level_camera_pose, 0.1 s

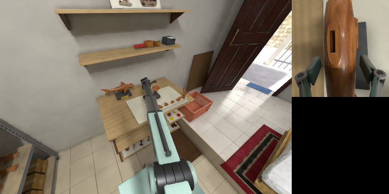R 64 727 934, 33 84 44, 48 26 -84, 74. Base. Camera 877, 0 67 74, 100 0 0
R516682483533584544548526416074 B500500500

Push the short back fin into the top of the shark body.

hold
